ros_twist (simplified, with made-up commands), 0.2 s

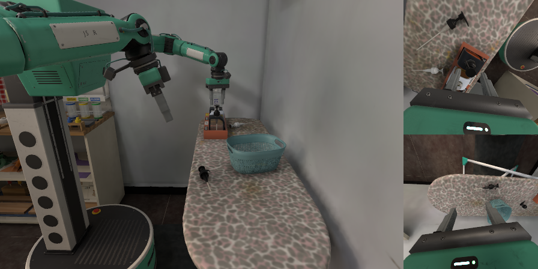R 461 -298 1004, 33 8 -94, -25 97 0, 71. L 612 298 899, -1 -1 -100, -95 -31 2, 48. Base. Camera 579 -910 1170, -4 94 -35, 100 4 -1

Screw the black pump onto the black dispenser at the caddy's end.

right_twist: {linear: {x: 0.000, y: 0.000, z: 0.000}, angular: {x: 0.00, y: 0.00, z: 0.00}}
right_gripper: {position: 0.071}
left_twist: {linear: {x: 0.000, y: -0.002, z: -0.080}, angular: {x: 0.02, y: 0.01, z: 0.40}}
left_gripper: {position: 0.048}
cmd_vel: {linear: {x: 0.000, y: 0.000}, angular: {z: 0.00}}
